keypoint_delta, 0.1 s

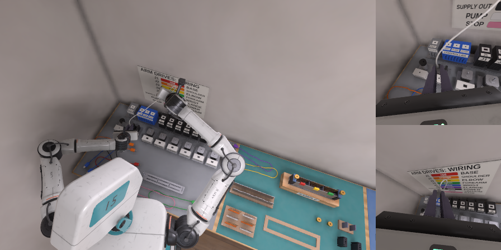R -72 803 651, -18 66 73, 85 48 -22, 11. L -325 1133 649, -6 65 76, 100 1 7, 11. Base. Camera 1274, 2 86 51, 100 -3 0

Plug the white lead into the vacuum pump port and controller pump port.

R496545518495491502480475517 L471506517469495503491495501 B500500500
